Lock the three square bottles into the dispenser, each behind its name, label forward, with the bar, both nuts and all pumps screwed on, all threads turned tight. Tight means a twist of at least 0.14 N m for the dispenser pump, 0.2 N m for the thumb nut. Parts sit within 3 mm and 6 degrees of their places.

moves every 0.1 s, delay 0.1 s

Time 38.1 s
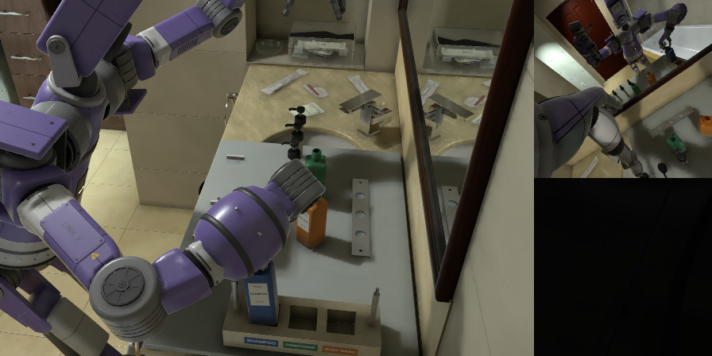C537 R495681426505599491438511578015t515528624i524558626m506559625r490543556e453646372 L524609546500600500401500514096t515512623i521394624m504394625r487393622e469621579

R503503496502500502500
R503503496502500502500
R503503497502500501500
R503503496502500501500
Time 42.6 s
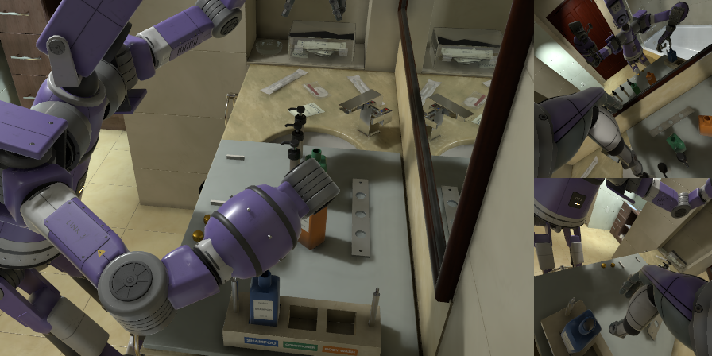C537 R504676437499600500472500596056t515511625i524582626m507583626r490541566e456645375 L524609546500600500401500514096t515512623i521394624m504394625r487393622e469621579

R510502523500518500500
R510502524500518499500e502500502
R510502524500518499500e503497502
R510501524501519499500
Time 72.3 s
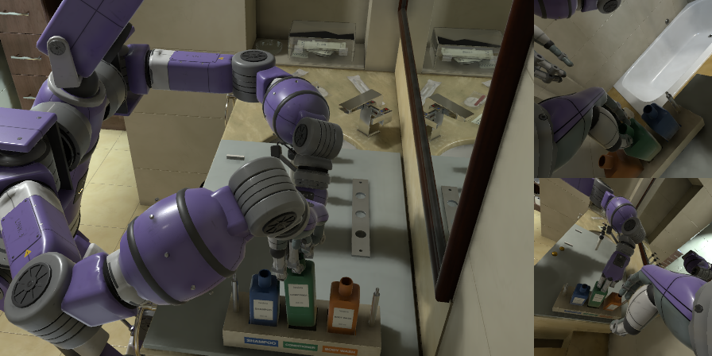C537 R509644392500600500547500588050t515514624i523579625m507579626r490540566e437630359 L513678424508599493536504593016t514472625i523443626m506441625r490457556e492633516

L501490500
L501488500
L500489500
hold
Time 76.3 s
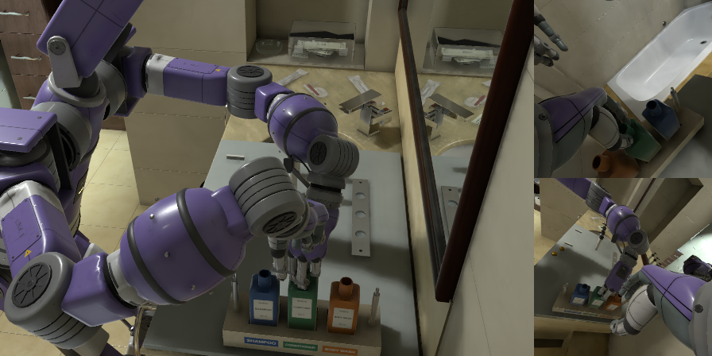C537 R509644391500600500547500588050t515514624i523579625m507579626r490540566e437630359 L516684420501600500537499593016t515472625i523443626m506441625r490457556e490636504

L501505499
L501505499
L500504499
L500504499
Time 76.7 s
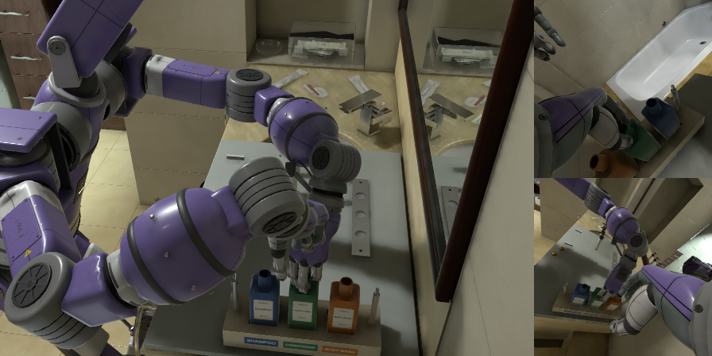C537 R509644391500600500547500588050t515514624i523579625m507579626r490540566e437630359 L516686419500600501537499593016t515472625i523443626m506441625r490457556e489637502

L501504499501500500500
hold
hold
L500500500
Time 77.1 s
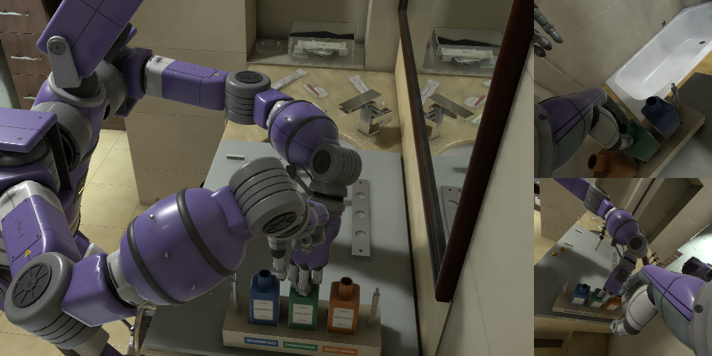C537 R509644392500600500547500588050t515514624i523579625m507579626r490540566e437630359 L517687419500600502537498593016t515472625i523443626m506441625r490457556e489638501

hold
Lt502487497i498509497m500502500
Lt500496499i500503499m500501500
Lt500501500i500499500m500499500
Lt500502500i500499500
Lt500502500i499498500m500498500
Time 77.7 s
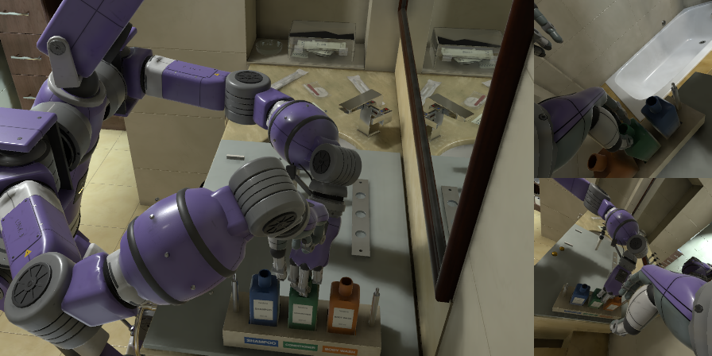C537 R509644391500600500547500588050t515514624i523579625m507579626r490540566e437630359 L517687419500600502537498593019t515474625i524441626m506440626r490457556e489638501

Lt500502500i500498500m500497500
Lt501505500i500492500m500492500r500501502
Lt501509500i500486500m500487500r500501505
Lt500513500i500482500m500484500r500503506
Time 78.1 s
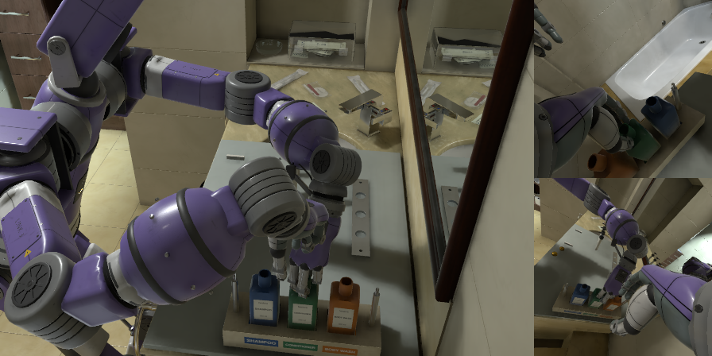C537 R509644391500600500547500588050t515514624i523579625m507579626r490540566e437630359 L517687419500600502537498593032t515479625i524433626m506432626r490458558e489638501

Lt500516500i500481500m500483500r500502506
Lt500517499i500482499m500482499r500501505
Lt500518499i500482499m500482499r500500504
Lt500517499i500483500m500482500
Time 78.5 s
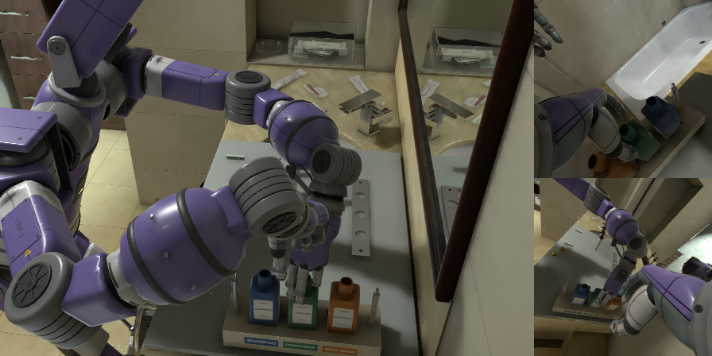C537 R509644391500600500547500588050t515514624i523579625m507579626r490540566e437630359 L517687419500600502537498593074t515499624i524410626m506410625r490460565e489637501

Lt500513499i500485499m500484500
hold
hold
hold
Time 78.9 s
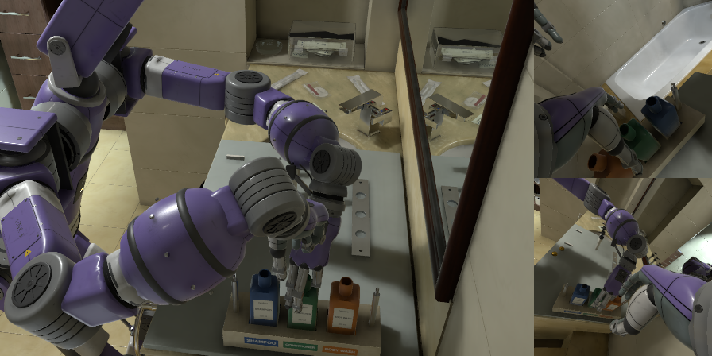C537 R509644391500600500547500588050t515514624i523579625m507579626r490540566e437630359 L517687419500600502537498593096t515512623i524395625m506394625r490460566e489637501

Li500499500
L500498500
L500493500e500493502
L500488500e501490500
L500488500
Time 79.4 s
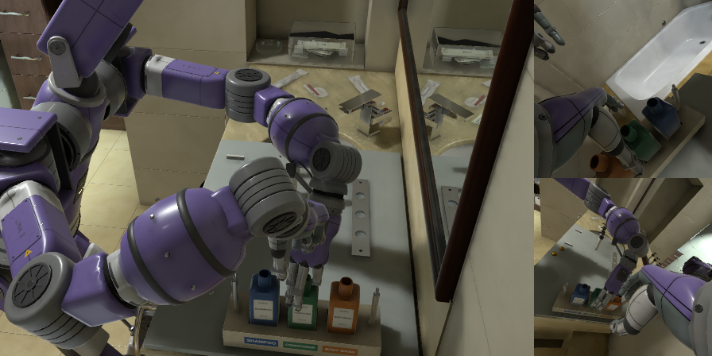C537 R509644391500600500547500588050t515514624i523579625m507579626r490540566e437630359 L517685419501600502537498593096t515512623i524396625m506394625r490460566e489635501

L500489500
hold
hold
hold
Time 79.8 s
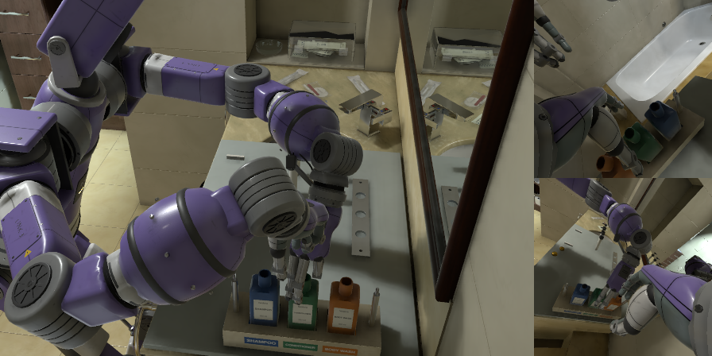C537 R509644391500600500547500588050t515514624i523579625m507579626r490540566e437630359 L517682419500600502537498593096t515512623i524396625m506394625r490460566e489634501

L500500500
Li499498499m500508500
Li496498499m499530494
Li493498499m499553474
Li493498499m500552453
Lm501531457
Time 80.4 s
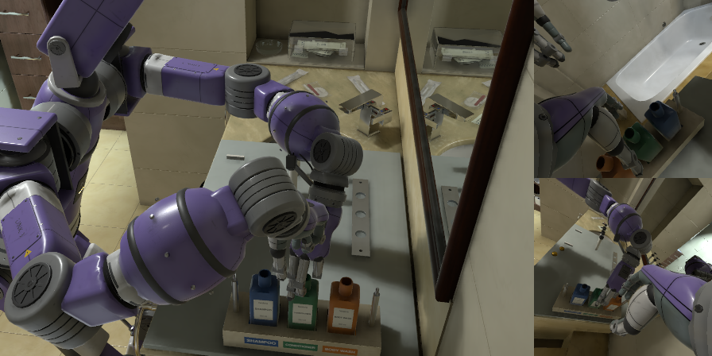C537 R509644391500600500547500588050t515514624i523579625m507579626r490540566e437630359 L517682419500600502537498593080t515512623i518396624m505437610r490460566e489634501

hold
Lm501501492
hold
Lm500500499
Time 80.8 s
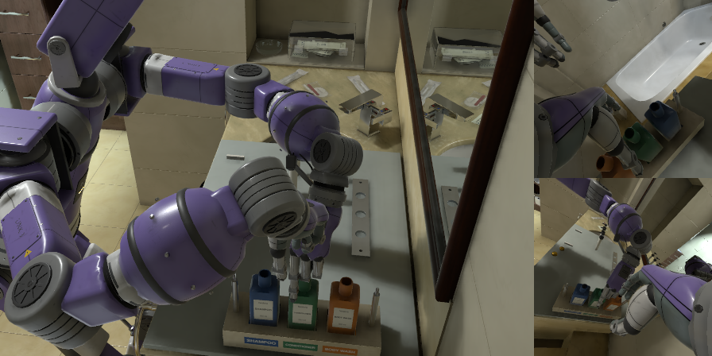C537 R509644391500600500547500588050t515514624i523579625m507579626r490540566e437630359 L517682419500600502537498593071t515512623i515395624m506456575r490460566e489634501

Le500492501
Le500485500
Le499483499
Le498483499
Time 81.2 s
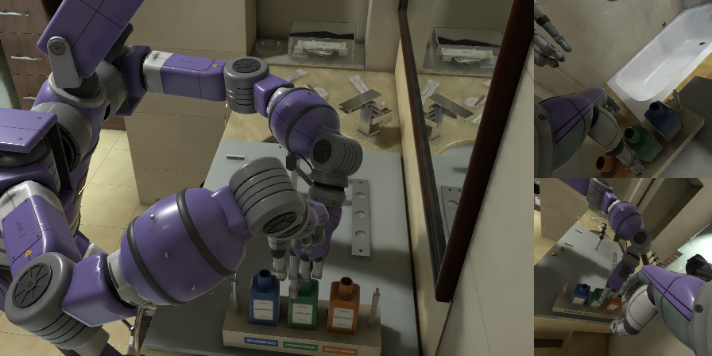C537 R509644391500600500547500588050t515514624i523579625m507579626r490540566e437630359 L516682419500600502537498593071t515512623i515395624m506456574r490460566e489629501

L500500500e498483497
Le498486497
hold
hold
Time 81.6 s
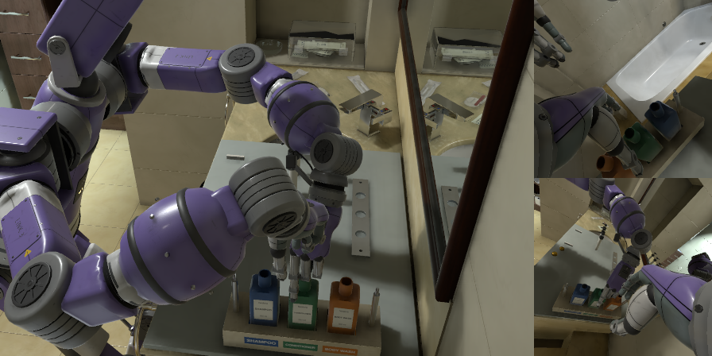C537 R509644391500600500547500588050t515514624i523579625m507579626r490540566e437630359 L516682419500600502537498593071t515512623i515395624m506456574r490460566e489623500

hold
hold
L503493506500499501500t500497501i500503501
L506486513500497501500t500491501i500509501
L509486520500491500500t500489501i500511501e506496529
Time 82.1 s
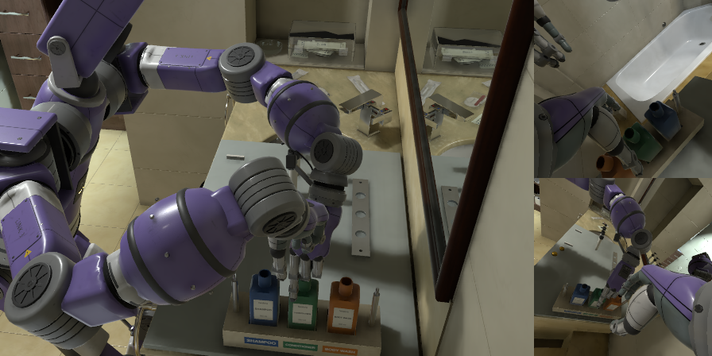C537 R509644391500600500547500588050t515514624i523579625m507579626r490540566e437630359 L517680421500600502536498593069t515511624i515396624m506456574r490460566e489622503

L511491524500484500500t500488500i500512499
L514494528499481500500t500491497i500513490
L513496529499481500500t500490491i500514484
L514498531500481500500t501487483i501510484
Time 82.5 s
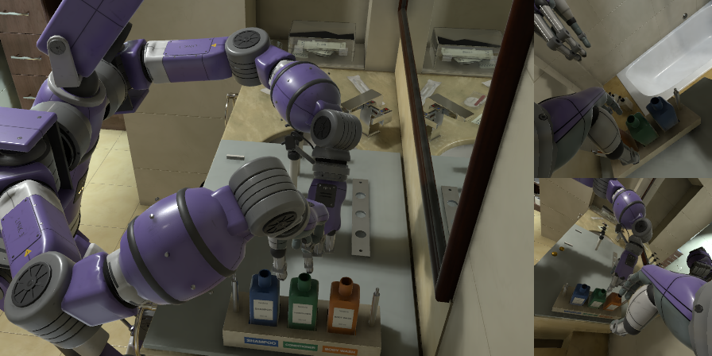C537 R509644392500600500547500588050t515514624i523579625m507579626r490540566e437630359 L522676431500600501514499599045t515496623i515415620m506456574r490460566e491618519

Re500499500 L514499532500481500500i500503492e497484531
L515500532500481500500t499498498i500501500e495484530
L515499533500481500500t499497501i501505499m500500498r500500498e494485528
L515500533500481500500t499500499i500501499m500500499r500500501e493485525
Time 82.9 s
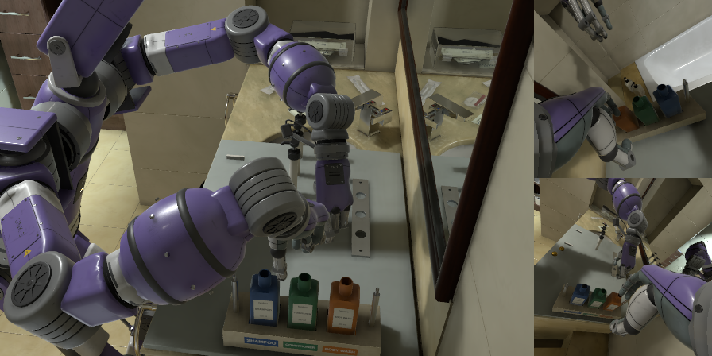C537 R509644391500600500547500588050t515514624i523579625m507579626r490540566e437630359 L528676445500600501485499599032t516486611i516422609m506456574r490460566e490612532

L515500533500481500500t500495496i500503498m500500499r500500499e492483521
L516500534500480500500t500500496i499497500m500500501r500500501
L516500533500481500500i500498500
L515500533500481500500e492490518
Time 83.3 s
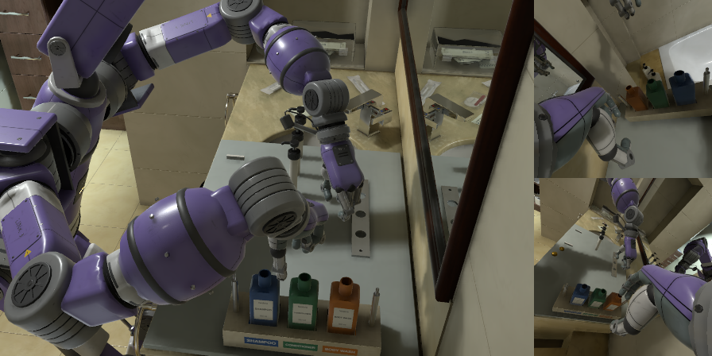C537 R509644391500600500547500588050t515514624i523579625m507579626r490540566e437630359 L535676459499600500458500591028t516483608i516423608m506456574r490460565e486606541

L516500533501481500500e493495519
L515500533501481500500e494500520
L515500532500481500500e494503520
L515501533500481500500e494505520
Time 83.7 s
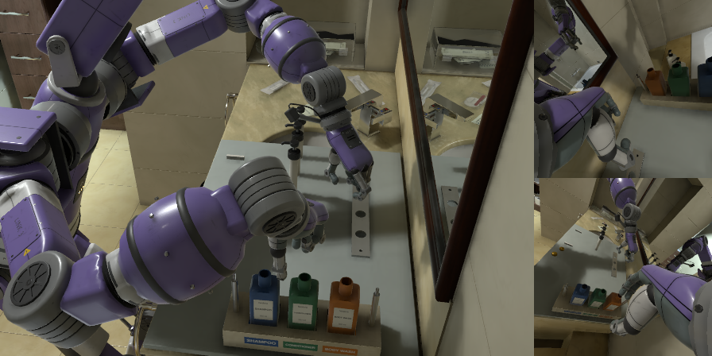C537 R509644391500600500547500588050t515514624i523579625m507579626r490540566e437629359 L541676473499600500434499575030t516484607i516422608m506456574r490460566e483605549

L515500532500481500500e495508519
L515500532500481500500e495507517
L515501532500481500500e496508515
L514503531501481500500e496508513
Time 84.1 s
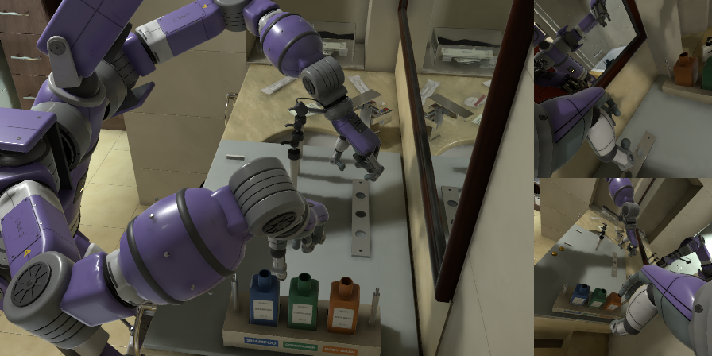C537 R509644391500600500547500588050t515514624i523579625m507579626r490540566e437629359 L548676487499600499416499554030t516484607i516422608m506456574r490460566e481608557

L514505529501481500500
L512507526500481499500
L512508524500481499500e500506504
L511514523500483500500e502513504
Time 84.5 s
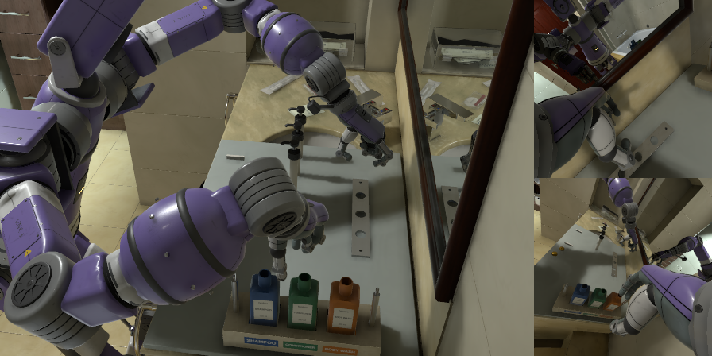C537 R509644391500600500547500588050t515514624i523579625m507579626r490540566e437629359 L553678499500600499404500528030t516484607i516422608m506456574r490460566e480611560

L510521522500487500500
L508533519500493500500
L506544513
L503553507
